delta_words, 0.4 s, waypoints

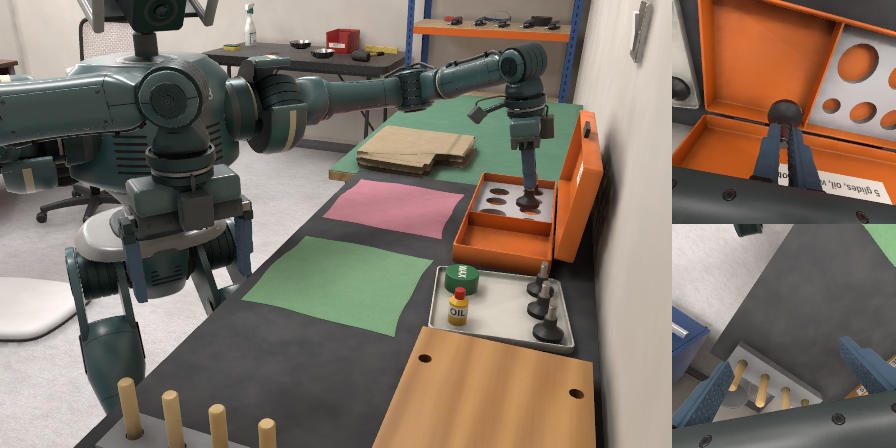R -159 333 575, 0 100 0, 86 0 50, 110. L 356 364 989, 18 98 -7, 35 0 94, 10. Base. Camera 494, 0 42 91, 100 -1 0

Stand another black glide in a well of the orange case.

R right 0 L right 61 down 4 away 153 tipaway 0 close 2 B500500500
